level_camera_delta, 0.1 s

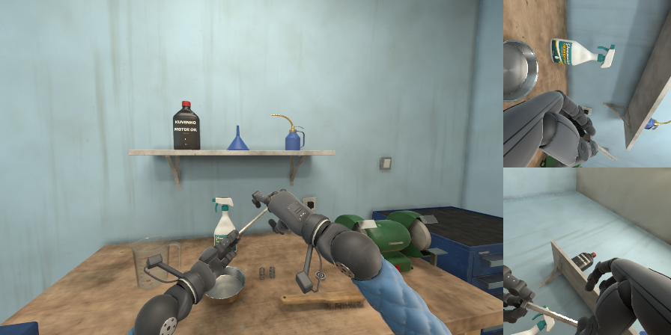R 35 154 441, -38 38 85, -49 -86 16, 24, tips 17 18 108, 26 74 109, 6 44 75, -13 40 67. L -50 226 454, 72 -58 39, 7 -50 -86, 8, tips 17 -35 123, 24 -57 124, 6 -61 124, -14 -43 57. Head -10 4. Camera 1348, 0 7 100, 100 0 0

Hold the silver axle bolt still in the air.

R500500500500500500505t500495507i501508509m500500500r500500500 L500500500500500500492t502481493i499508497m500511495r500501500 E499501
